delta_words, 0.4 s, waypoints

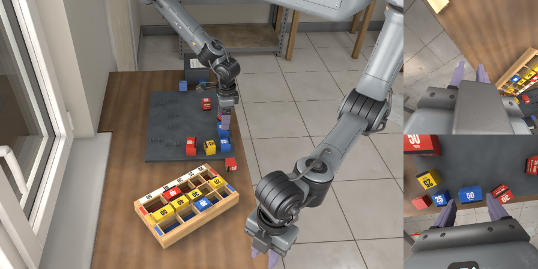R 91 862 1058, 0 100 0, -10 0 99, 69. L 149 742 439, 0 100 0, -78 0 63, 30. Base. Camera 946, 1 66 75, 100 -1 0

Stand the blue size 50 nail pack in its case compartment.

R right 1 down 33 cw 1 close 3 L right 0 B500500500
